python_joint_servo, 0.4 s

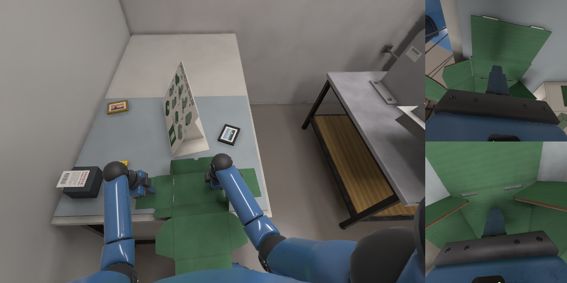R joints -19 7 86 5 -86 -70, 478 -57 25, 9 13 -99, -100 2 -9, 0. L joints 8 4 94 19 -97 -98, 469 202 57, 6 -32 -95, 100 -2 7, 0. Torso joints 833. Base. Camera 98 -9 870, 59 -7 -80, -12 -99 0
right.servo_j([-0.327, 0.129, 1.504, 0.095, -1.506, -1.227])
right.gripper.move(0.000)
left.servo_j([0.148, 0.072, 1.645, 0.329, -1.698, -1.706])
left.gripper.move(0.000)
torso.move(0.833)
base.move(0.000, 0.000, 0.000)

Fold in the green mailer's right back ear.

right.servo_j([-0.320, 0.134, 1.465, 0.103, -1.470, -1.239])
left.servo_j([0.285, -0.095, 1.797, 0.323, -1.730, -1.842])
torso.move(0.832)
